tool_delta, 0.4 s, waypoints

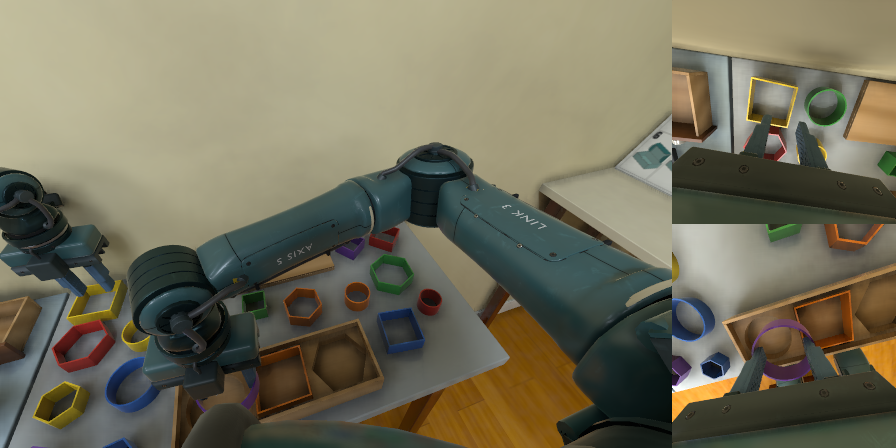R -147 423 155, -1 100 -1, 97 1 24, 53. L -430 427 317, 0 100 3, 97 -1 23, 35. Base. Camera 502, 0 66 75, 100 0 0

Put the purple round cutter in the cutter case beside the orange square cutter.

R501472508500500501504 L514480514500501500500
